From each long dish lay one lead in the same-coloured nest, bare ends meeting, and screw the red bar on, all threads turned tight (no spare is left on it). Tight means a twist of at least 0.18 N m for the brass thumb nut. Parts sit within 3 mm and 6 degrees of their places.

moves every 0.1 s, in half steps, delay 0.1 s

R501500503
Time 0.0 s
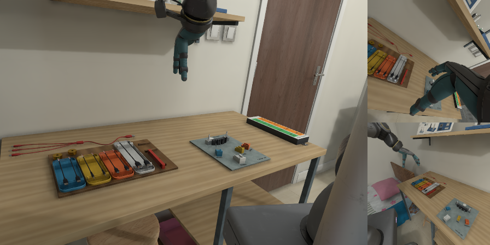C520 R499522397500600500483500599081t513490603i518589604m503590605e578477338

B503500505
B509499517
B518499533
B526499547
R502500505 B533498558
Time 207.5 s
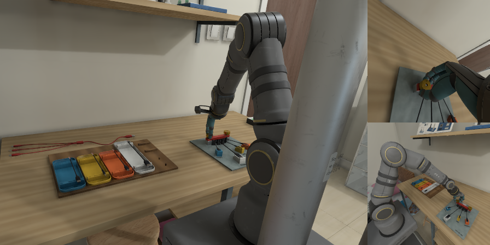C520 R533591476499600500509500600019t512523604i520555605m505554605e536498386

R496498501500566497500
R496498501500580497500
R496496501500594497500
R496496501500612497500e404582511
R496496501499626496500
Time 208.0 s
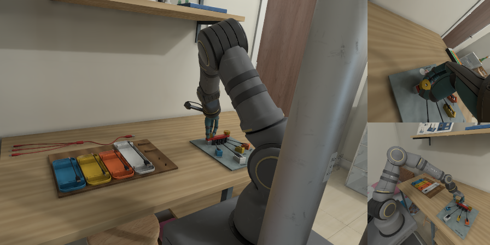C520 R533591476498600500556501583019t512522604i520554605m505553605e517505385

R496496501499634496500
R494498502499638496500
R496498501500640497500
R496498501500640497500
R496498501499636498500
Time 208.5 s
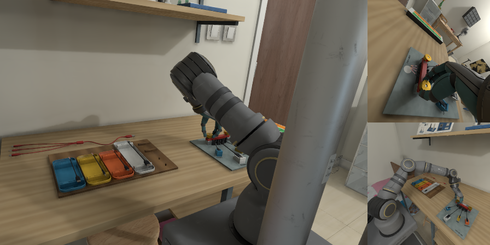C520 R533591476499600501600501506019t511522604i520554605m504553606e507525396

R496498501497624500500
R497498500497588500500
hold
R499498498497520500500
hold
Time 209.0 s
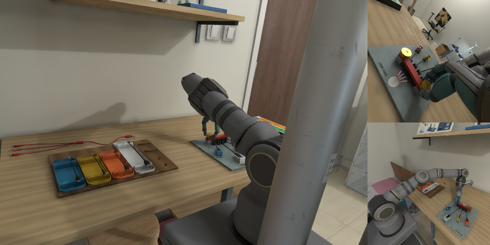C520 R533591476500600501576501436019t511523604i520554605m504554606e520539413

hold
hold
hold
R498498501499494498500t502505499i499496499m500497499
R498498501499486498500t499500500i500499500m500500501
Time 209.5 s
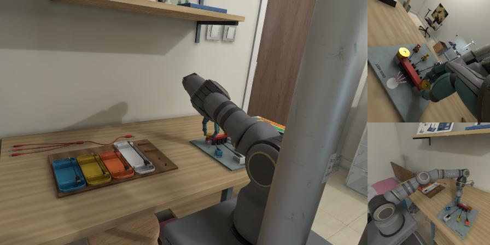C520 R533591476500600500574500433019t511522604i520554605m504554606e521540414

R498498501499466498500t500499500i500501500m500501500
R498498501500442500500t500499500i500502500m500502500
R498498501500408500500t501498500i500502500m500502499
R500500500500380500500t500497500i500503500m500502500
R499500498499362498500t500497500i500504500m500503500
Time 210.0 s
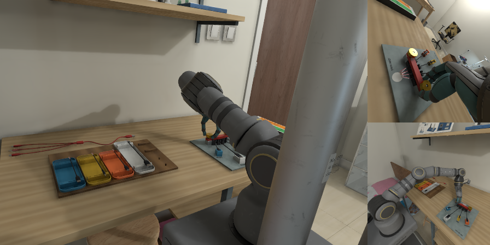C520 R533591477499600501593501462024t511520604i520557606m504558606e514535408

R500500497500354497500i500503500m500503499
R499498496500352497500t501499500i500502500m500504499
R497500497500352497500m501502499
R497502497500352497500
R497504497499356498500
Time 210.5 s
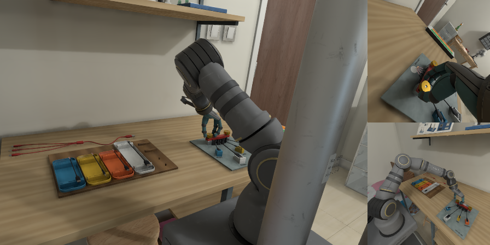C520 R533591476499600500582501558030t512518604i521561606m505561605e509515388

R499502498500372500500
R497498500503388500500t501500500
R498496501503404500500m500500501
R497496503503416500500
R500496503503424500500
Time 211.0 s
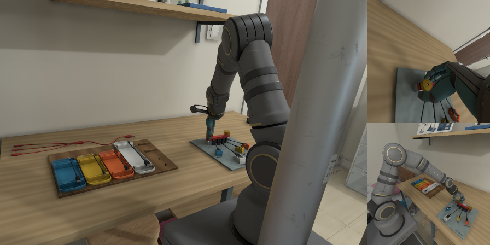C520 R533592476500600499513501599029t513518604i521561606m505559604e531499386

R500496503501428502500m501503502
R500496503501428502500m501503501
R500494503501424502500m500501500
R498494504500412503500
R498492504500400503500
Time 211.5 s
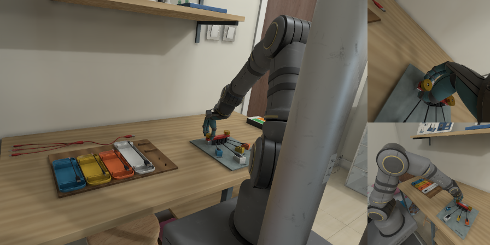C520 R533592475502600499462501592030t513518604i521561606m506561606e555498390

R500492506500384503500
R501494504501368504500
R503496503501360504500
R504498502498354504500
R503500500498354501500
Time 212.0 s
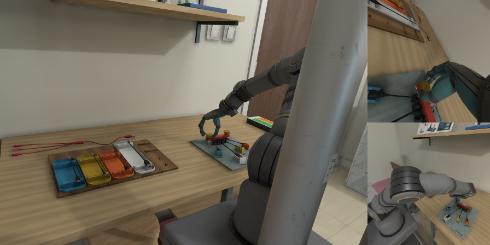C520 R532590476501600500405501532030t513518604i521561606m505561606e576512399

R503502500498354501500
R502504499499354498500
R502504499499360498500
R500504497497398500500
R499502496
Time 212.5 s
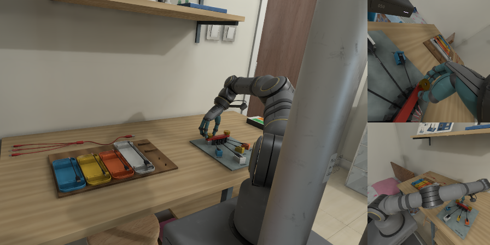C520 R533591477500600501422501437030t513518604i521561606m505561606e567534417

hold
hold
R499500498500498497500
hold
hold
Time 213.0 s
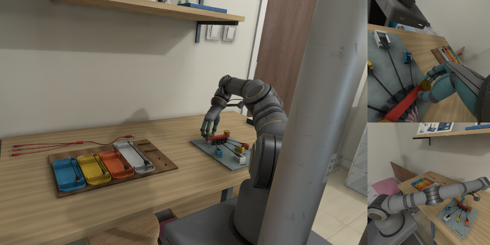C520 R533591476500600500433500425030t513518604i521561606m505561606e559541421

hold
R497498500500502500500t500504501i499493500m500494500
R497498500500504500500
R499498498500508500500t500504500
R499500498500512500500t500503500i500495500m500494500
R499500498500520500500t500501499i500498499m500494499
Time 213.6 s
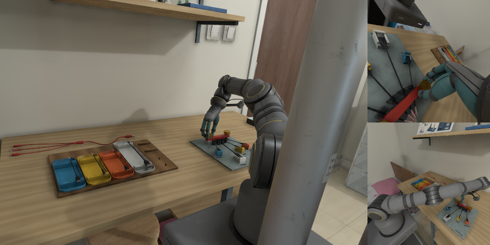C520 R533591476500600500432500427023t513520605i520555606m505556606e560540421

R500500500500530500500i500499499m500494499
R500500500500552500500t501506499i500496499m500499499
R501498502500576500500t501511498i499494499m500498499
R501498502501604502500t501514497i499493499m500496498
R500498500501624502500i499493498m500495498
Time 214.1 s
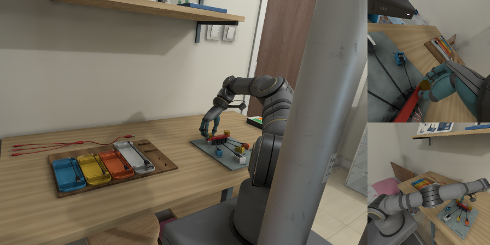C520 R532591476501600500415501447021t512520605i520554606m505554606e568534417

R502498499500634503500t502513497i499492498m500494498
R500498497500638503500
R500500497498638501500
R500500497500636500500
R500500497500626500500
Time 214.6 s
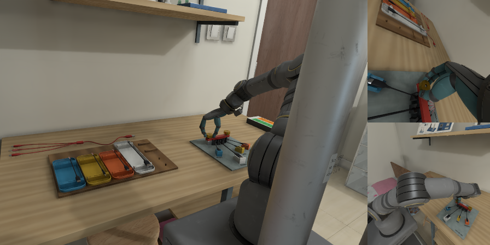C520 R532591476500600500406500533020t511521605i521552606m506553606e577514401

R502500499502612499500
R502500499502596499500t505513497i498495498m499494497
R500500500503580500500
R500500500501570502500
R499500498500562500500t503511497i499492498m500492497
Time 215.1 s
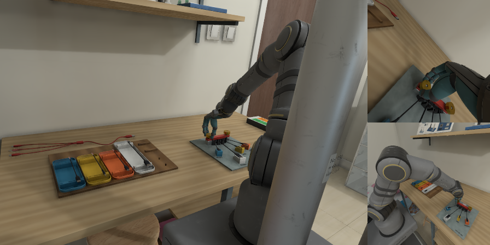C520 R533591476500600499456501590019t513522604i520554606m505555606e561500391

R497498500500556500500
R497498500502554499500
R497498500502552499500
R497498500500552497500
R497500500499554498500
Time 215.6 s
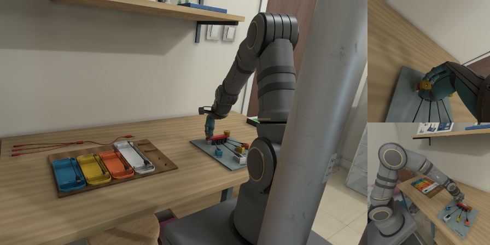C520 R533591476499600500496500600019t514523604i521554606m506554605e543497387

R497498500500556497500
R497498500500562497500
R497498500499570496500
R497498500499586496500
R494498500499594496500
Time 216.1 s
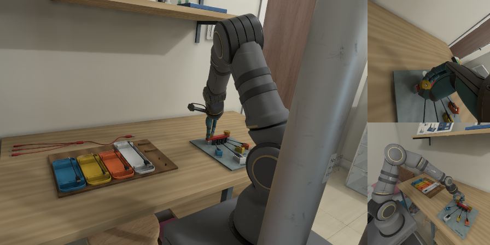C520 R533591476498600500537501593019t514522604i521554606m506554605e525501385

R494498500502574496500
R494498500502544496500
hold
hold
hold
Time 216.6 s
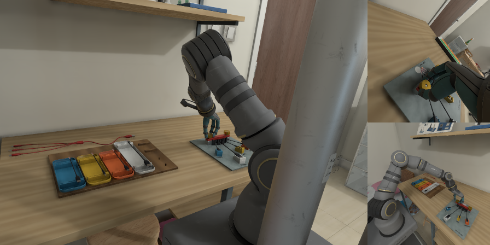C520 R533591476499600501573500568019t514522604i521553606m506554605e512510385

Rt500511497m499493497
R497498500499496498500t500506499i499496499m500497499
R496498498499492498500t501500500i500499500m501500500
R496498498499478498500t500499500i500501500m500501500
R497498500499454498500t500498500i500501500m500501500
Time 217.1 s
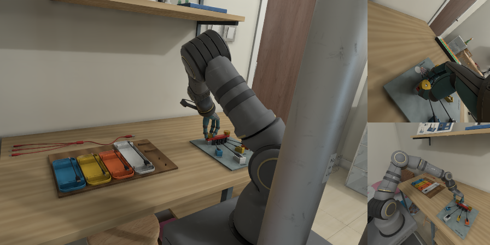C520 R533591476500600500573500569021t514521605i521555606m506555606e512510385

R497500500500432500500t500498500i500502500m500502500
R498502501498412501500t500497500i500502500m500502500
R499500498498408501500t500496500i499507499m500505499
R500498500500412500500t499498500m500505499
R498498501503420500500i499504499m500506500
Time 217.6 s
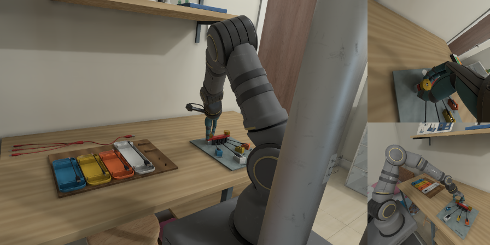C520 R533591476500600499531501595029t514518605i521560606m506558605e524502385

R498496501503428500500i499500500
R500496503501434502500
R500494503500436500500i500498500m500500501
R500494503500436500500m500498500
R498496501501434502500
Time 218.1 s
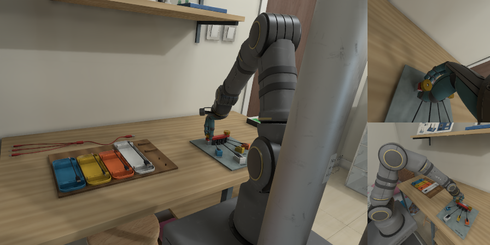C520 R533591476501600499482501598032t513517605i520561606m506563605e546497388

R498496501500426503500
R500496503500416503500
R500494503500424503500
R501494504503450503500
R501496502
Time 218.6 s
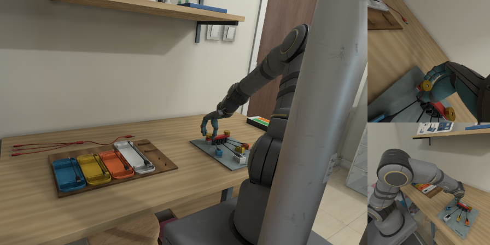C520 R532591476501600499436501577031t513517605i520561605m506561605e567502393

hold
hold
hold
R501502502498502501500t500503500i500497500m500498500
R501502502498504501500t500505500i500495500m500495500
R501502502498506501500t500505500i500495500
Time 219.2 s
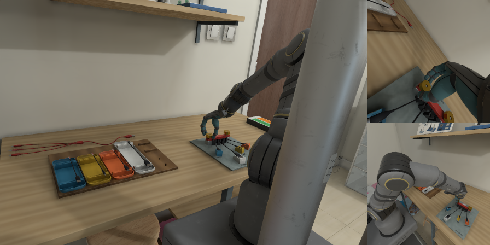C520 R533591476500600500432500573030t513518605i520560605m506561605e570504394

R498500501500510500500t500505500i500494500m500495500
R498500501500520500500t499500500i500494500m500495500
R498500501500530500500i500499500m500498500
R500502500499540498500t501508498i499497499m500498499
R502502499499550498500t502517495i499494497m499495497
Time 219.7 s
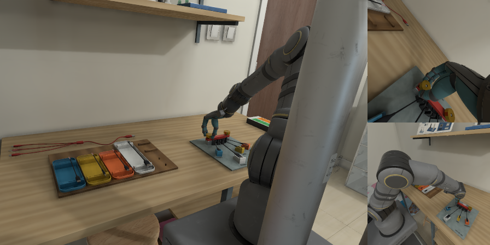C520 R533591476500600500439500580022t512520605i520554606m506555606e568503393

R502500499499556498500t503522493i498491497m499491496
R500500500500560500500
R500498500500560500500i498490497
R501498502500560500500m500490497
R501498502500560500500
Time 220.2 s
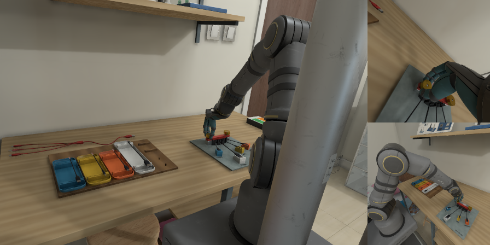C520 R533591476500600499473501596018t513524604i520554605m505556605e553498390

R501498502502560499500m500490496
R501498502502560499500
R501498502502562499500
R503498500502562499500
R504498502500560497500t507518494m498488495
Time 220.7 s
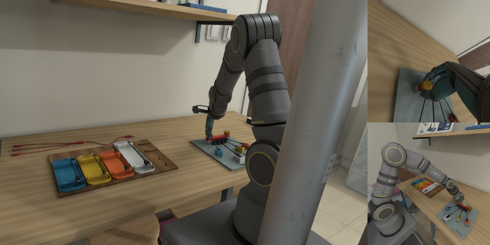C520 R532591476499600499513501599018t509524604i520553605m507557605e534499386

R506498500500550497500t510518494m498486495
R500500500500486500500
hold
R500498500
Rt506519494m499489496
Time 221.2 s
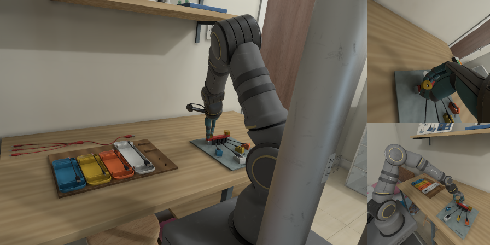C520 R532591476499600499528501596018t512524604i520553605m506556605e528501385

hold
R497500500498504501500
R499500498498520501500
R499500498500534500500
R499500498500542500500
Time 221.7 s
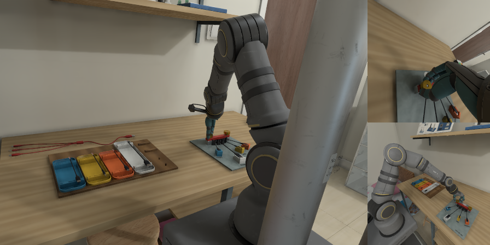C520 R532591476499600499526501596018t513524604i520553605m505556605e529500385

R499500498500540500500
R500500500
hold
hold
hold
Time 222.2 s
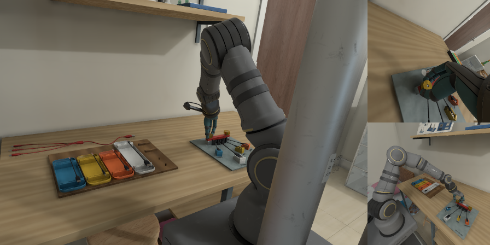C520 R532591476499600500546501589018t510524604i520553605m505557605e521504385

Rt509519494m499487495
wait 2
R500500500499516498500
R500500500500528500500
R500498500500528500500
hold
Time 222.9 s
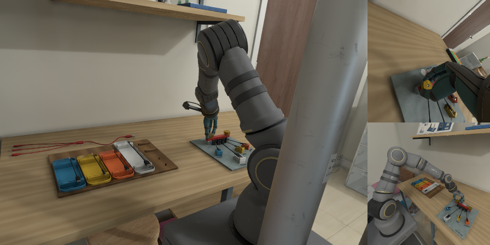C520 R532591476499600499552501585018t510524604i520553605m505557605e519505385

Rt511519494
hold
hold
R500500500500514500500
R499500498499526498500
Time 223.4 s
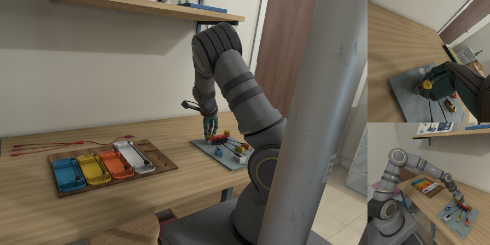C520 R532591476499600500558501581018t512524604i520553605m504557605e516506385

R499500498499526498500
hold
hold
hold
hold
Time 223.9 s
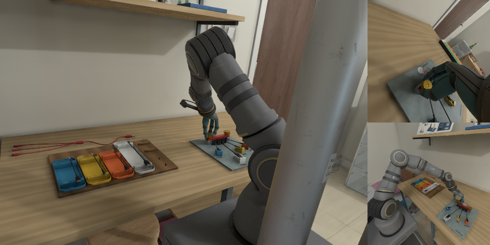C520 R532591476499600499567501574018t512524604i521553605m504557605e514509385

Rt501514495i498490497m500486494
Rt497512496
hold
Rt496506498i498494498m501491496
Rt495503499i499496499m501492497
Rt494501499i499497499m501494497
Rt494500499i499498499m501494498
Rt494499500i499499500m500495499
Rt495499500i500499500m500496499
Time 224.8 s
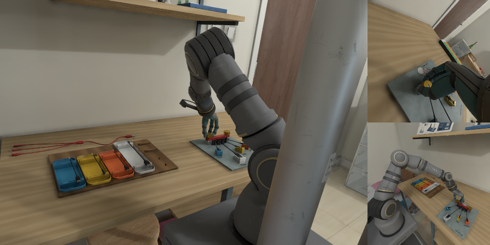C520 R532591477499600500568501573017t517526604i520553605m505558605e513509385

Rt496499500i500499500
Ri500499500
Rm500496499
Rt498500500
R502498499i499499499
R502488499
R503478497t499500500
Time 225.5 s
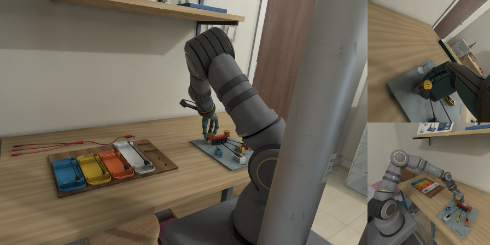C520 R532591476499600500568501573021t513523604i521554606m505559606e513509385

R503468497
R502466499
Rm500497499
R500488500i500499500
hold
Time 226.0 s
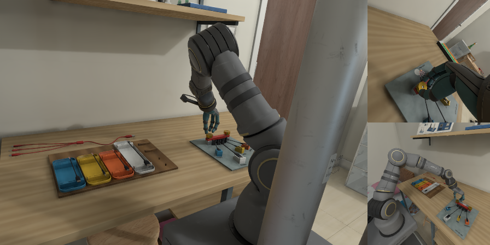C520 R532586476499600499568501573019t513523604i520554605m505555605e515507384

Rt500502500i500498500m500498500
Rt500504500i500496500m500496500
hold
Rt500504500i500496500m500496500
R503494500500496500500t500495500i500507500m500506500
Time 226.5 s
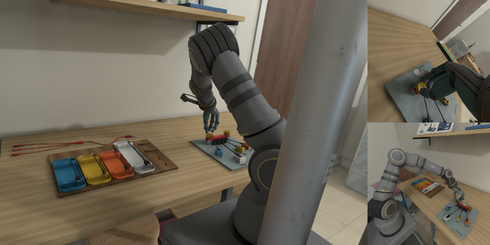C520 R532586476499600499568501573012t513526604i520550605m505552605e515507383

R507478496500484500500t500488500i500514500m500512500
R513460491500470500500t500483500i500518500m500517500
R521450485500458500500t500481500i500519500m500518500
R526446481500452500500t500481500i500519500m500519500
R529446478502450499500t500482500i500519500m500519500
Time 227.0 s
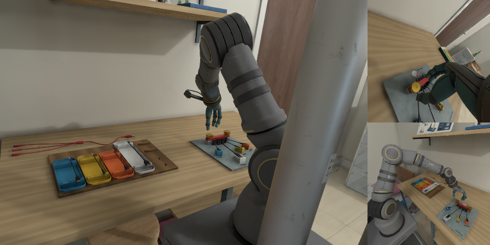C520 R534580474499600499555501584048t513509605i520570605m505570605e520502380

R530446477502450499500t500484499i500514500m500517500
R532446476500448500500t500489499
R532446476500448500500i500504499
R532446476500450500500
R529450478500452500500
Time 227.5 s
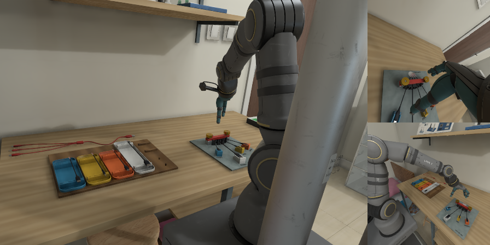C520 R540569469500600500522500598081t512490603i520587605m505589605e539492372

R524458482500460500500
R520466486500468500500
hold
R506490498500490500500
hold
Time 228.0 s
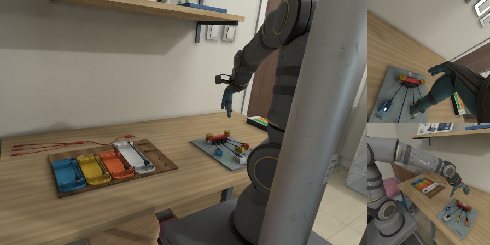C520 R544562466500600500498500600081t513490603i520589604m505590605e550490366

hold
hold
hold
hold
hold
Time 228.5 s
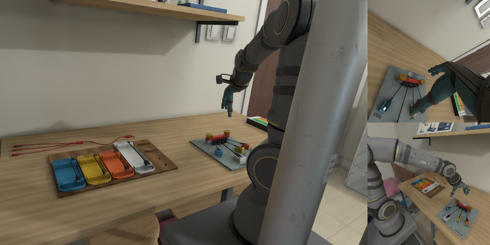C520 R544562466500600500498500600081t513490603i520589604m505590605e551490366

hold
hold
hold
hold
hold
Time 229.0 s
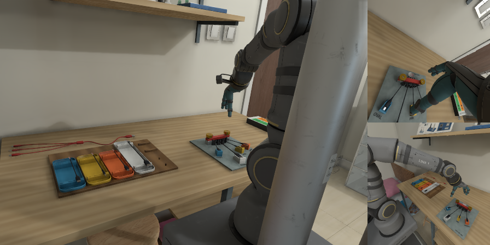C520 R544562466500600500498500600081t513490603i520589604m505590605e551490366

done
